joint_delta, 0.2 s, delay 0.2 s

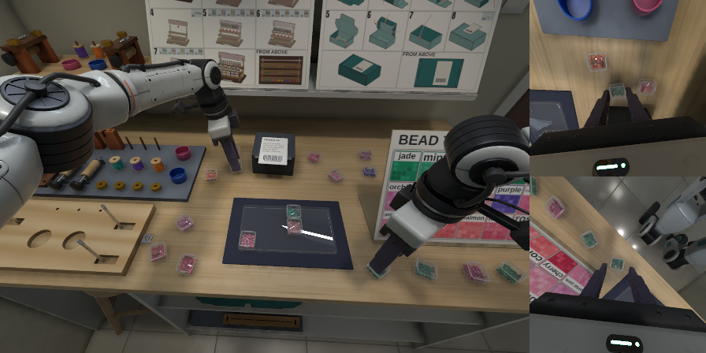R joints 118 57 -124 132 -85 73 36, 336 -232 67, 0 0 -100, -55 84 0, 51. L joints 92 4 -118 33 123 -72 123, 642 92 29, 3 -17 -99, 99 16 0, 38. Torso joints 272. Base. Camera 150 1 482, 69 1 -72, 1 -100 0

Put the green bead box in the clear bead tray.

L511496513485499471455494 B500500500
